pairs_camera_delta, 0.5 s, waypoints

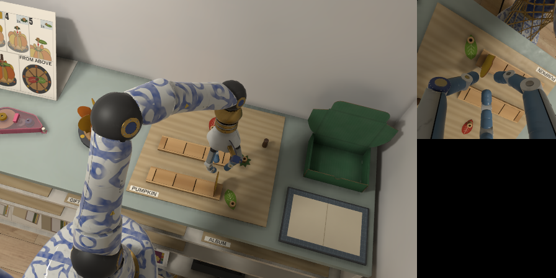R 31 74 1152, -10 72 69, -97 -22 9, 28, tips 0 -22 146, 19 11 146, -19 11 146. Base. Camera 1145, 7 -53 -85

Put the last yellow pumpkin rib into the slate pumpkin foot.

position x=-4 y=+18 z=+30 rotation rx=-0.4 ry=+0.3 rz=-0.2 grip=-8 thumb thumb_x=+0 thumb_y=+4 thumb_z=+0 index index_x=-4 index_y=-2 index_z=+0 middle middle_x=+4 middle_y=-2 middle_z=+0 | base forward=+0 left=+0 turn_left=+0.0
